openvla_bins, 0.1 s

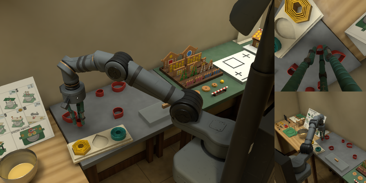R -274 136 1299, 2 80 60, -88 29 -36, 29. Base. Camera 944, -2 -79 -61

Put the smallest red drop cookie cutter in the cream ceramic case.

132 126 121 128 114 118 51 128 128 128
